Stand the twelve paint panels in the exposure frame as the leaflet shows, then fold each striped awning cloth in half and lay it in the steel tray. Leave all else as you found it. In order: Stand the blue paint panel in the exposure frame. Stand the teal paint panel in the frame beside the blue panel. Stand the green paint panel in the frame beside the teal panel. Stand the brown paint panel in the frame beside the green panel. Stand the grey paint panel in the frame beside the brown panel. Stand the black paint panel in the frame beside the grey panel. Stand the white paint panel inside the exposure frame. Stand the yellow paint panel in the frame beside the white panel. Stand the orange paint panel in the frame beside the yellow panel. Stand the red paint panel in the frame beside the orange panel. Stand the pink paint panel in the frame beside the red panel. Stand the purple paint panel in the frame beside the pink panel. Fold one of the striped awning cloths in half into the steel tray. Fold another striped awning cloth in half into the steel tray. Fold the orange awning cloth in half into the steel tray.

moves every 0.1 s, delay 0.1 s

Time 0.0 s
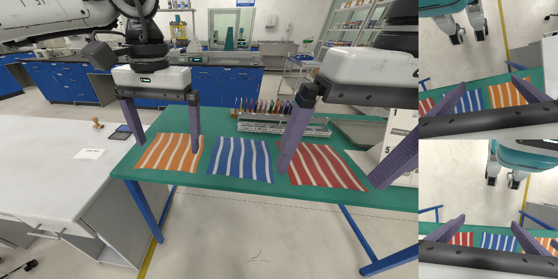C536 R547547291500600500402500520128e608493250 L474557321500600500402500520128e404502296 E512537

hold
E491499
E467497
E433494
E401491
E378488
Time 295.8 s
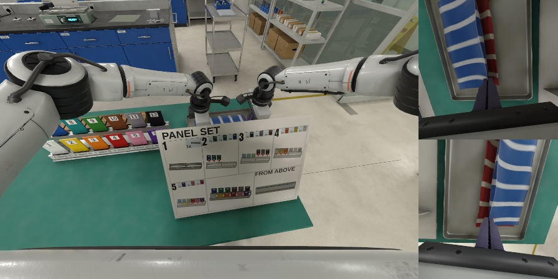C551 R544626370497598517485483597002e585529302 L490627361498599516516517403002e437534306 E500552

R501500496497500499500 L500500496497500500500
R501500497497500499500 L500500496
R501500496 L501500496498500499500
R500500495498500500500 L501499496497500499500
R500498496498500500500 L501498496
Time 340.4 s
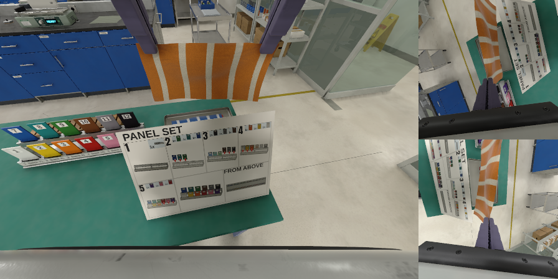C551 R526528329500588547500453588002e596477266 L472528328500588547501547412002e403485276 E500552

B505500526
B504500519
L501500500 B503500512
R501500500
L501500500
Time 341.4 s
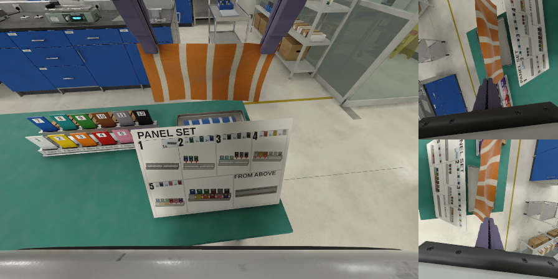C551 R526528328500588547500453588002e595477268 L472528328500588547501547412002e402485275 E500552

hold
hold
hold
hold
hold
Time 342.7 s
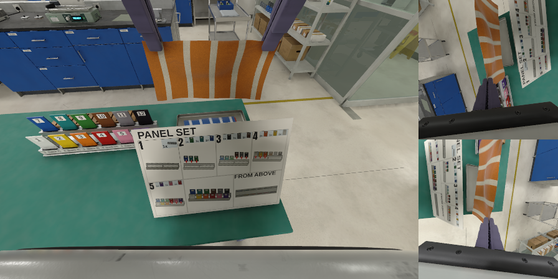C551 R528528333499588547498453588002e596479269 L474528332499588547502547412002e405485277 E500552

R509503528500497500500 L509502524501497500500
R508505529 L507505524
R506507529501498500500 L505507525500498500500
R503509528501498500500e495505510 L503509525500498500500
R501510527 L501511524
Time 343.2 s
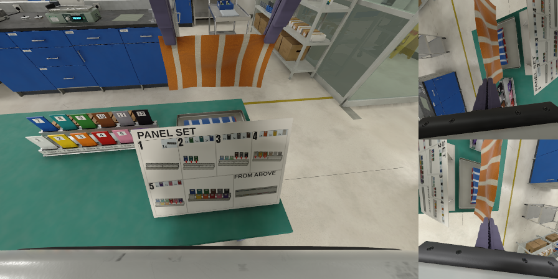C551 R533530348497589546495454588002e596484275 L478530345497589546505547412002e414486284 E500552

R499512526501499500500 L499512523501499500500
R497514526 L497514524
R497514526500499500500 L497514524500499499500
R497514525500498500500 L497514523
R497514525 L498514523501499500500
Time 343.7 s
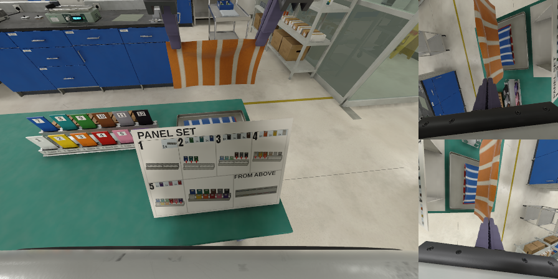C551 R532538364496589546493454588002e590489284 L478538360496589546508546412002e418492290 E500552

R498514525501499500500 L498514523
R498514525 L497514523500499500500
R497514525501499500500 L497514523500499500500
R497514525 L497514523
R498515524500499500500 L497516522501499500500
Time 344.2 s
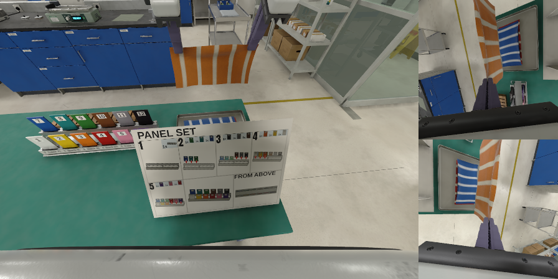C551 R530545377495588547491453588002e584494290 L476545371495588546509547412002e422497294 E500552

R497518522 L498518521
R497520520 L498520519500499500500
R499522517501499499500 L498522515500499500500
R499525513 L499524512e504509505
R499526509 L499526509
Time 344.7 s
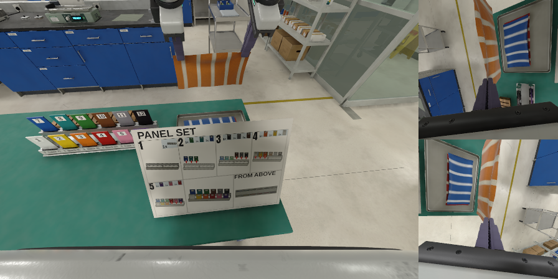C551 R529555388495588546490453588002e577502297 L475556382494588546510547412002e426503298 E500552

R499526507 L499527507
R499527506 L499527506
R499528505e498510504 L499527505
R500528504e498509504 L499528504
R500528504 L499528504
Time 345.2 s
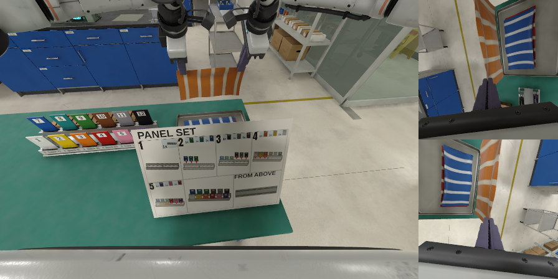C551 R529570392495588547489453588002e576508300 L475570386494588547510547412002e426510301 E500552

R500528505 L500527505
R500527505 L500527505
R500526505 L499526504
R499523504 L499523504
R500519503 L500519503
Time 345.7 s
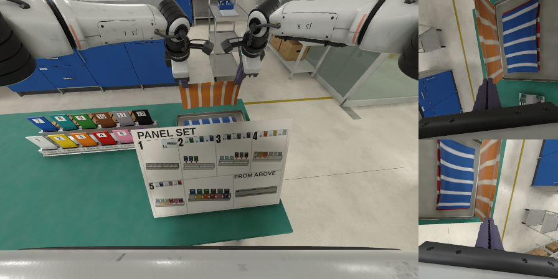C551 R528585395495588547489453588002e575516302 L474585388494588547510547412002e427517303 E500552

R500513502 L500514502
R500507501 L499507501
hold
hold
L500500500
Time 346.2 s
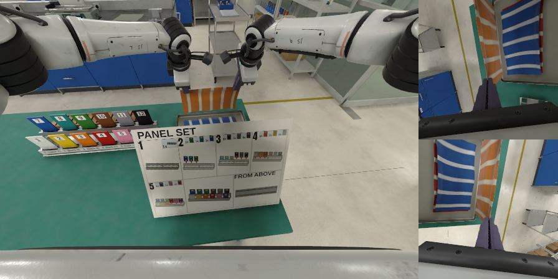C551 R528592396495588547489453588002e574519303 L474592390494588547510547412002e427521304 E500552

hold
hold
Re496494500
Re493488499
Re492487498
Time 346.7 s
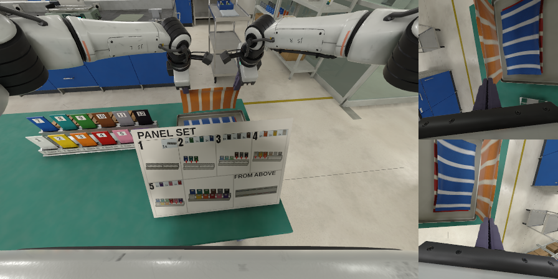C551 R528592396495588547489453588002e573518303 L474592390494588547510547412002e427521304 E500552

hold
hold
Re498497500
hold
hold
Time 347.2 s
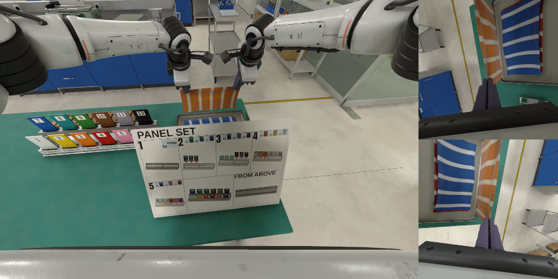C551 R528592396495588547489453588002e571514303 L474591390494588547510547412002e427520304 E500552

hold
hold
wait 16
R500502500 L500502500
R500505499 L500505499
R500508498499500500500e503508502 L500508499499500500500
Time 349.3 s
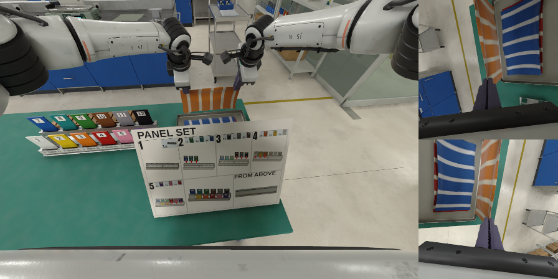C551 R528592396495588547489453588002e571514303 L474592390494588547510547412002e427521304 E500552

R500509498e504510502 L500509499
R501511499 L501511499
R501512499500500500500 L501512498
R501512497499500500500 L500511497499500499500
R500512496 L500511496
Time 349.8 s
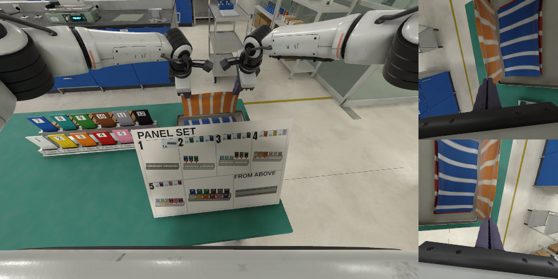C551 R529598395495589546490454588002e572518304 L475598389495589546510546412002e428523304 E500552

R500511495499500500500 L500511495498500500500
R501510493498500500500 L501510493
R502509492498500499500 L501509492498500500500
R501508491498500499500 L500509492
R500508491498500500500 L500509492498500500500
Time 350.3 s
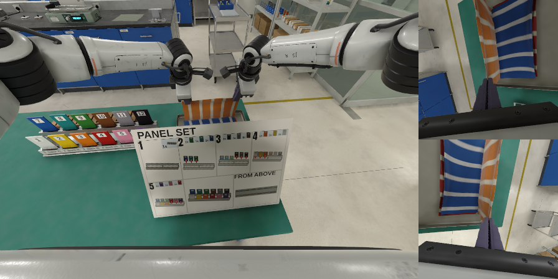C551 R529604391495590543489457590002e573520304 L475603385495590543510543410002e427525304 E500552

R501508492498500500500 L501509491497500500500
R502509492497500500500 L501508491
R502509492497500500500 L501508492498499499500
R501509491497500499500 L501509492497500499500
R501509491497500499500 L501509491497500500500
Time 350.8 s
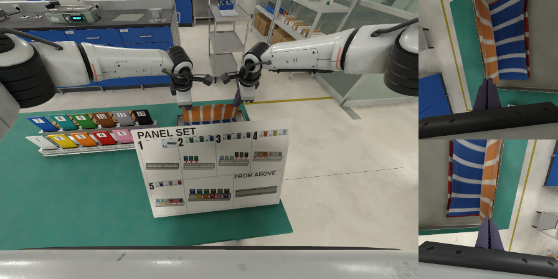C551 R530608387495592539490461591002e574520304 L475608381496592539511540409002e426527304 E500552

R501509491 L500508491497500500500
R501508492498500500500 L500508492497500500500
R501508492497500500500 L501509492497500500500
R501509491497500499500 L501509491497500500500
R501509491497500499500 L501509491497500500500
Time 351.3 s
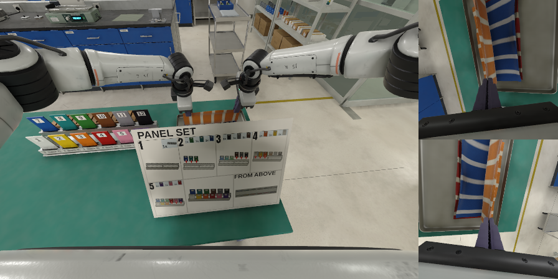C551 R530613382496594535490465593002e575521304 L476613376496594534511535407002e425529304 E500552

R501508492497500500500 L501509492497499499500
R501508492497500500500 L501509492
R501509491497500500500 L501508492498500500500
R502509491e506507500 L500508491497500500500
R502509492498500500500e506509500 L501509491497500500500e501500500
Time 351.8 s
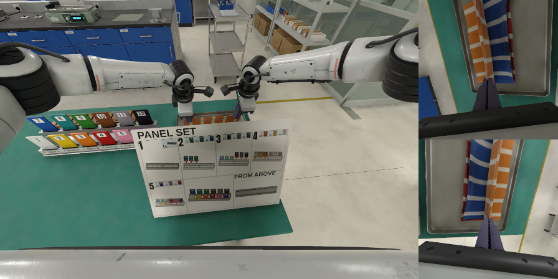C551 R531618377496595530489470595002e576523304 L476618371496595530511530405002e425531304 E500552

R501509492497500499500e503506499 L501509492497500500500
R501508492497500499500 L501508491
R501508491 L500508491498500500500
R501507491498500500500 L500508491498500500500
R502507491 L501507491498500499500
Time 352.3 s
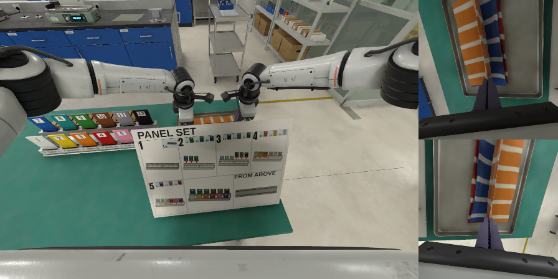C551 R531623373497596526489473596002e578526304 L477622367497596526511526404002e425531304 E500552

R502507492498500500500 L501506492498500500500
R501505494 L501505494
R501504495 L500504496499500500500
L500502498
hold
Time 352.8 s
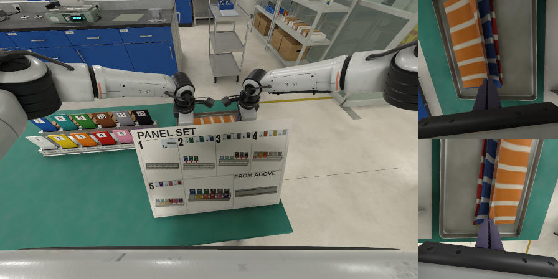C551 R532625369497597524489476596002e579527303 L477625363497597524511524404002e424533304 E500552

hold
R500500498499500499500 L500500497
R501500495498500499500 L500500494499500500500
R501500494 L500500493
R501500495499499500500 L500500494499500500500
R501500497 L499501496
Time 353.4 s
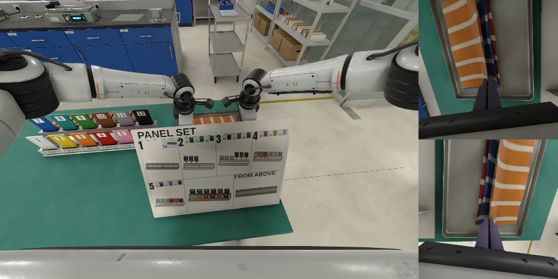C551 R532625368497597523489477597002e580526303 L478625361498597523511523403002e423532304 E500552

hold
L499500500
hold
hold
R501501498498501499500 L499500499498499500500
R501501497497501499500 L499501498496499500500
